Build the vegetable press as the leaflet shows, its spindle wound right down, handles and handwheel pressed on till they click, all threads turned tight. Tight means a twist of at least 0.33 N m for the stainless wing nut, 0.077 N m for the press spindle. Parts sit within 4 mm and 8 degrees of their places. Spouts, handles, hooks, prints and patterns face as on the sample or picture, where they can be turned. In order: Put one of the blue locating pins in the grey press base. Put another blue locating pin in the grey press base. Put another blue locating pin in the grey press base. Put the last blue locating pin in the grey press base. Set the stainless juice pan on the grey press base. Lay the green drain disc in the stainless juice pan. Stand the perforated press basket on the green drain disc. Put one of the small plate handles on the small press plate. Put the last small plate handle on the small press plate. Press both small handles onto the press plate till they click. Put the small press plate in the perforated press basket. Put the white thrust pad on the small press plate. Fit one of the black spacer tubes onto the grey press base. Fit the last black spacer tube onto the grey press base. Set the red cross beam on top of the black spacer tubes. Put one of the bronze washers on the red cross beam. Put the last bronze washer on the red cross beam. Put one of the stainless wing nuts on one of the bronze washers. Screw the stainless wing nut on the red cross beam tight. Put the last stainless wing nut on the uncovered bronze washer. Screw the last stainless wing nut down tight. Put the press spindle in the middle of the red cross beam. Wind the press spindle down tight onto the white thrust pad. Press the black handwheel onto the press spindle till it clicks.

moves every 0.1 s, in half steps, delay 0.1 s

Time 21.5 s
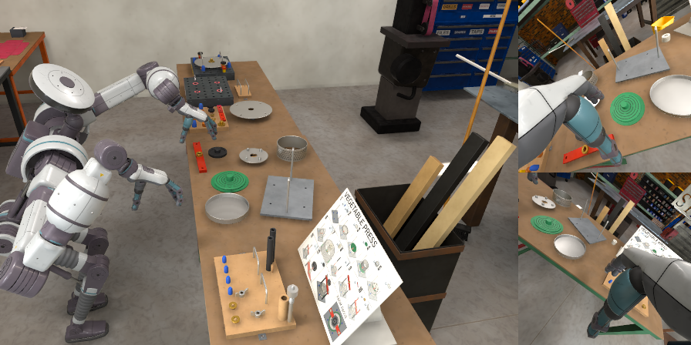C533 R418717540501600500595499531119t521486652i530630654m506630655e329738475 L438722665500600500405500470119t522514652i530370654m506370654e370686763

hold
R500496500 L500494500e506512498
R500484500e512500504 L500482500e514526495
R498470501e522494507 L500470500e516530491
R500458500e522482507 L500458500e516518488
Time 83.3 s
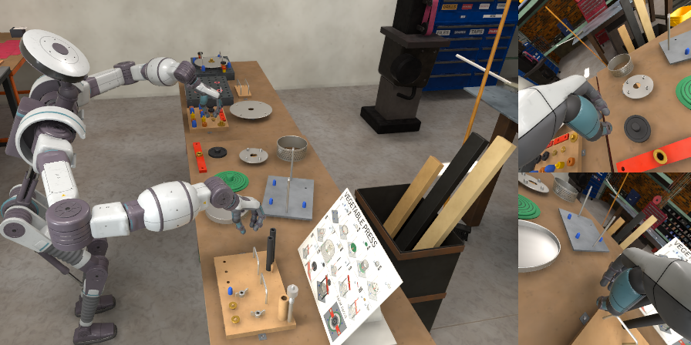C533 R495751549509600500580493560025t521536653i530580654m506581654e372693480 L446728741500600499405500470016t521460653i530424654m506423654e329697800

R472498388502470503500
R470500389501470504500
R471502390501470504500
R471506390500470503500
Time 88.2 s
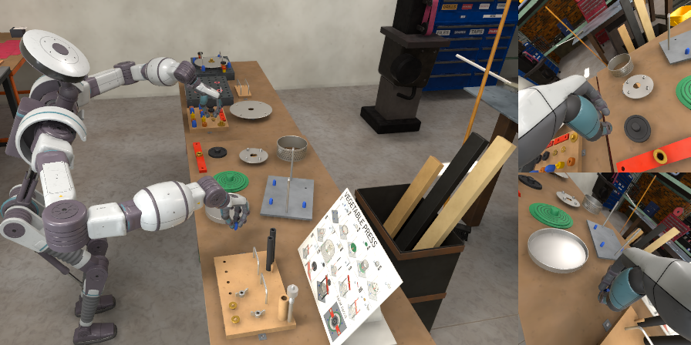C533 R484756566505600502570495571003t522546652i530568654m506571654e370693479 L446728741500600500405500470016t521460653i530424654m506423654e329697799

R558494599499520498500t502519493m500492496
R561498596499520498500
R568494592500518497500
R571496590500518497500e582526567
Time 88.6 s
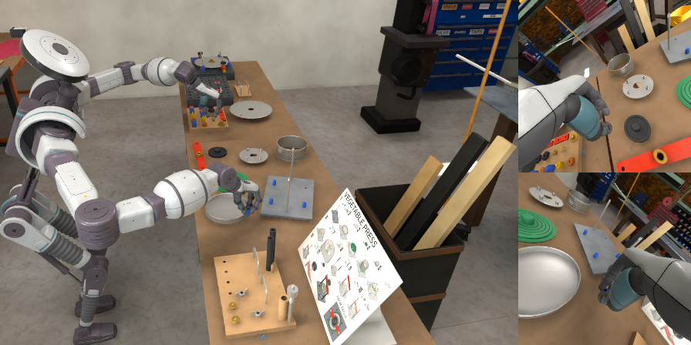C533 R496755586505600501580495560003t522546652i530568654m505571654e387700490 L446728741500600500405500470016t521460653i530424654m506423654e329697799

R573496586499520498500
R575496584499520498500
R578498582500518500500
R581496580499518498500e578512592
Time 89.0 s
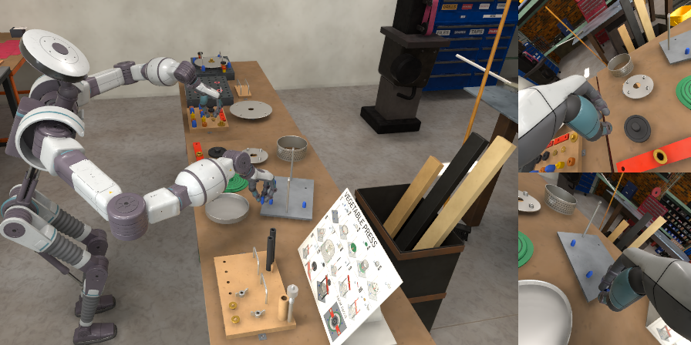C533 R511754605505600501587495549003t522546652i530568654m505571654e404705506 L446728741500600500405500470016t521460653i530424654m506423654e329697799

R583496579499518498500
R584496578499518498500
R583500576499518498500
R585500575499520498500
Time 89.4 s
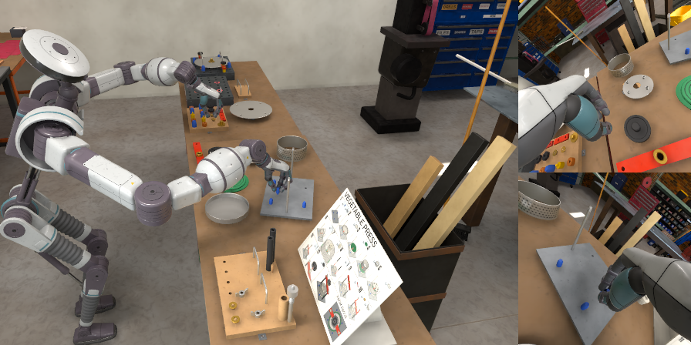C533 R528753622505600500593495537003t522546652i530568654m505571654e419708526 L446728741500600500405500470016t521460653i530424654m506423654e329697799

R585504575499520498500e556494617
R585506575499518498500
R585512575499518496500
R584522573499518496500
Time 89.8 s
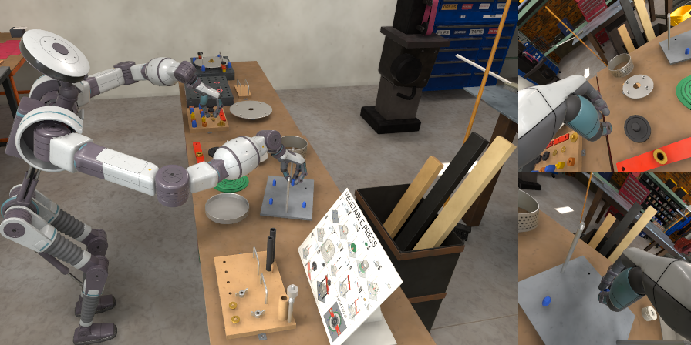C533 R545753638505600500597496524003t522546652i530568654m505571654e430708551 L446728741500600500405500470016t521460653i530424654m506423654e329697799

R576534566499516498500
R564546555499514498500
R540548533
R519542513498504497500
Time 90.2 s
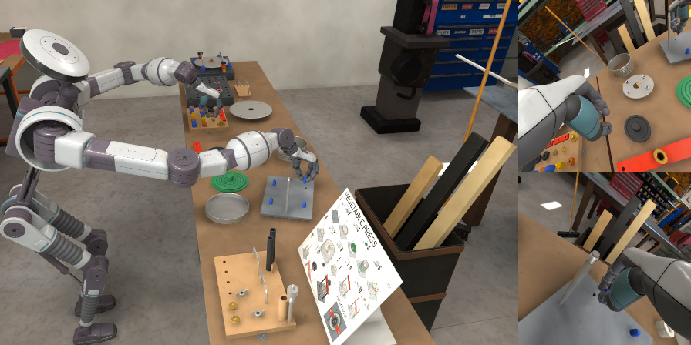C533 R560760652505600499599496513003t522546652i530568654m505571654e436708580 L446728741500600500405500470016t521460653i530424654m506423654e329697799

R506526498
Rt501516495i500489496
Rt501512496i500492496m501494497
hold
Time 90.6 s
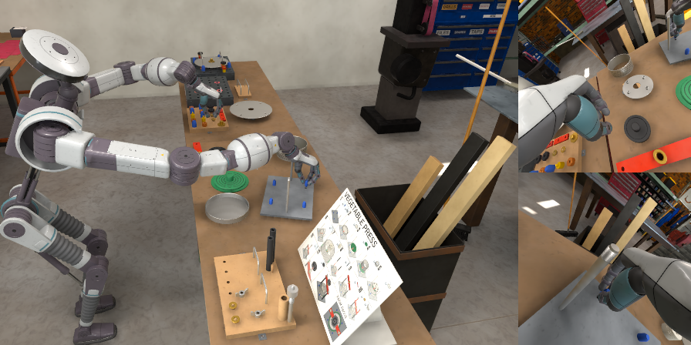C533 R561765652506600498599494512003t522546652i530568654m505571654e436709586 L446728741500600500405500470016t521460653i530424654m506423654e329697799

R500502500i499492497
hold
hold
hold
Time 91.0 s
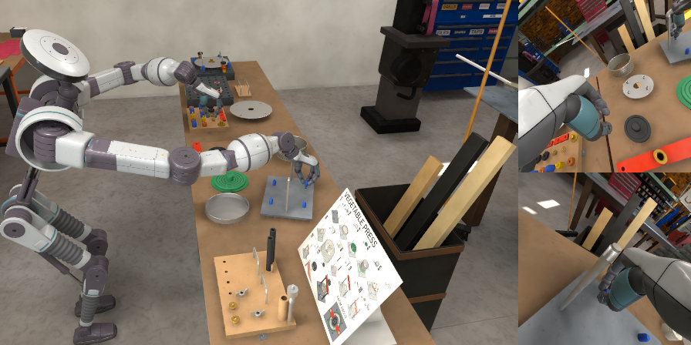C533 R561765652506600498599494513004t522546652i530568654m506571654e436710586 L446728741500600500405500470016t521460653i530424654m506423654e329697800

R498504501497500500500
R498506504493500497500
R499506506492500499500e500492510
R498504504492502499500
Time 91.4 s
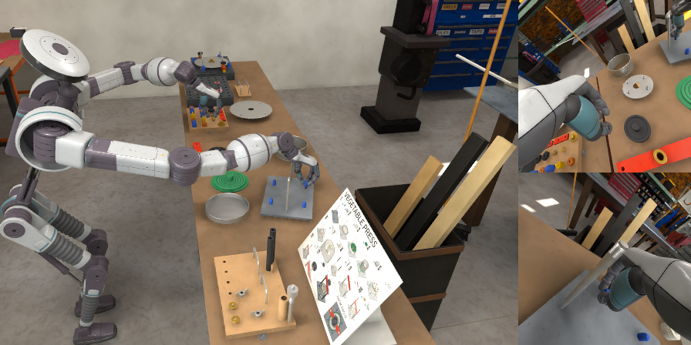C533 R561766653507600496599494513004t522546652i530568654m506571654e436710587 L446728741500600500405500470016t521460653i530424654m506423654e329697799

R498502501
R500506500
R502510499
R500518500
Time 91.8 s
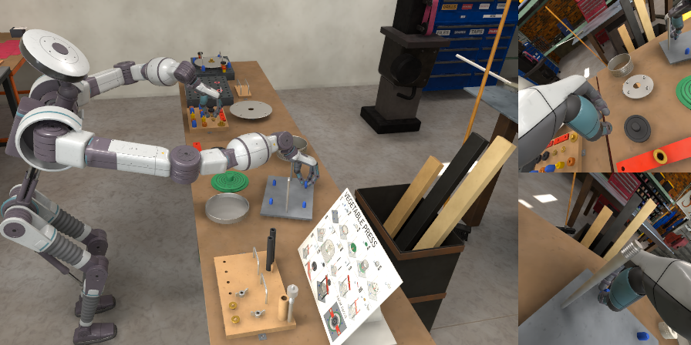C533 R561767653507599493599494512004t522546652i530568654m506571654e436709588 L446728741500600500405500470016t521460653i530424654m506423654e329697799

R500528500
R499542498t501515495i500491496m501493497
R500552497t502517494i500489496
R502556496t502520493i499488495m500494499
